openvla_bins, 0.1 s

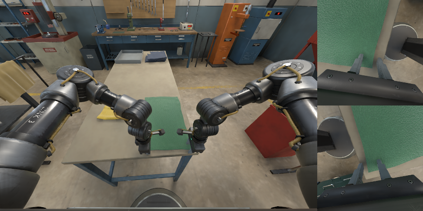R 169 229 578, -9 68 73, -2 -74 68, 40. L -56 232 575, 9 67 73, 3 73 -68, 40. Base. Head 0 45. Camera 1405, 0 -71 -71

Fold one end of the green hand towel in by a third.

128 127 128 127 128 128 62 128 127 128 127 128 128 63 128 128 128 128 128
